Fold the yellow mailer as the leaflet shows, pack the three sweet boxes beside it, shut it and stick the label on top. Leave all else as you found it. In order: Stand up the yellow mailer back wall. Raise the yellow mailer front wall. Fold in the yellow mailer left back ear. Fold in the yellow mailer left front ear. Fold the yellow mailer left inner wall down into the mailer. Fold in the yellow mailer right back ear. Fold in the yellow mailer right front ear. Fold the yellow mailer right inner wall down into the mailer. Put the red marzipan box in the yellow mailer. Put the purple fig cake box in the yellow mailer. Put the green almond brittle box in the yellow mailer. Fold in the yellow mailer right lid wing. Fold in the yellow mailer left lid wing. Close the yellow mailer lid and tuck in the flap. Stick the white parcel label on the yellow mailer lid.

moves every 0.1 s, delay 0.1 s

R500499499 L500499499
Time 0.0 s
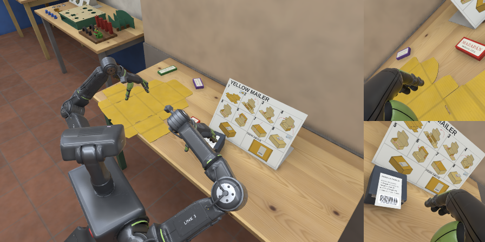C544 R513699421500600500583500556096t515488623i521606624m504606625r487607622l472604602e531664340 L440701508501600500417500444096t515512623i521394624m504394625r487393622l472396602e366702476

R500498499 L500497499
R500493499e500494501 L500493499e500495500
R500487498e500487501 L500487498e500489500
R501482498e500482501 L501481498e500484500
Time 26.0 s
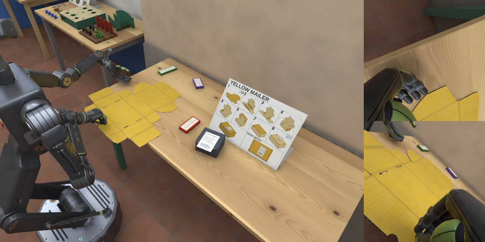C544 R384744501519595524558469575000t515542624i521551626m504550625r488551622l472553610e387738405 L407740607594514468507403476063t515492624i521414625m504414625r487414622l473412610e326706549

R499516503 L505498502
R499514501
R500513499
R500513499
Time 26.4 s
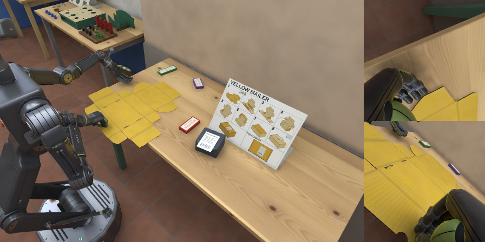C544 R383751503519595524560469574000t514542624i521551626m504550625r488551622l472553610e385738404 L409740608593514467506403476063t515492624i521414625m504414625r487414622l473412610e328702551

R501514499
R501513499 L502499497t500494500i500505500m500505500r500505500l500504500
R501508499 L513499490
L524500482
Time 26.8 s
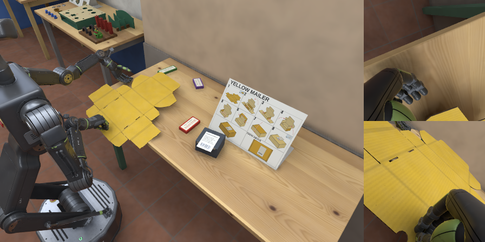C544 R384757503519595524560469574000t515542624i521551626m504550625r488551622l472553610e385738402 L410740607593514467506403476058t515490624i521417625m504417625r488417622l473415610e328702551

Rt501507497i499495498m501498499 L530500479t500495500m500501500l500501499
Rt502512495i499492497m501497499 L530501479i500505500m500505500r500505500l500503500
Rt502513496i499491497 L529500480t500496500m500505500r500505500l500504500
Rt502512496 L526500482t500497500i500505500m500505500l500505500
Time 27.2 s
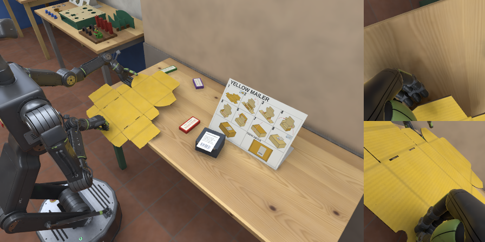C544 R384757503519595524560469574000t515543623i521551626m504549625r488551622l472553610e385738402 L424741598593514466506403476046t515484624i521423625m504423625r488423622l473419609e336701546

L516499489t500496500i500502500m500501500
Lt500499500m500501500
Rt501507497i499494497m500498499 Lt500496500i500503500m500502500
Rt501500499i500498499m499500500 Li500505500m500505500r500505500l500505500
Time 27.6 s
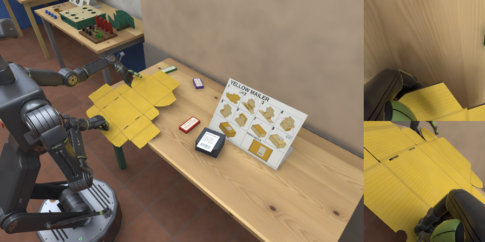C544 R384757503519595524560469574000t514543623i521551626m504549625r488551622l472553610e385738402 L428741595593514466506403476041t515481624i521425625m504424625r488424622l473422609e338700545

Li500505500m500505500
Lt499497500i500505500m500505500r500506500l500505500
Rm501500500 L499498499t499497500i500505500m500505500r500506500l500505500
Rm501500500 Lt500497500i500505500m500505500r500506500l500505500
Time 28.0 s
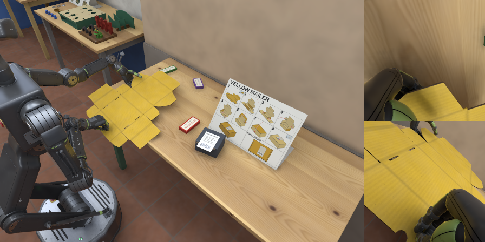C544 R384757503519595524560469574000t514541623i522551626m503549625r488551622l472553610e385738402 L428741595593514466506403476032t515477624i521431626m504430625r488430622l473428609e338700545

Lt500497500i500506500m500505500r500506500l500505500
Lt500496500i500506500m500505500r500506500l500505500
Li500506500m500505500r500506500l500505500
Lt500496500i500506500m500505500r500506500l500505500
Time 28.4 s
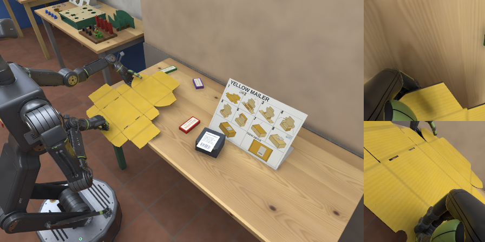C544 R384757503519595524560469574000t515541623i522551626m504550625r488551622l472553610e385738402 L428741595593514466506403476021t515474624i521438626m504437625r488437622l472434609e338700545

Lt500496500i500506500m500505500r500506500l500505500
Lt500496500i500506500m500505500r500506500l500505500
Lt500496500i500506500m500505500r500506500l500505500
Lt500496500i500506499m500506499r500505500l500505500
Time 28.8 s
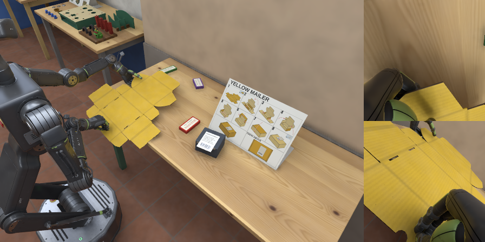C544 R384757503519595524560469574000t515541623i522551626m504550625r488551622l472553610e385738402 L428741595593514466506403476010t515469624i521445626m504443626r488445622l472441609e338700545

Lt500495500i500504499m500506499l500505500
Lt500495500m500504500l500504500
Lt500495500i500500501
Lt500497499i500502499m500499500r500505499l501505500
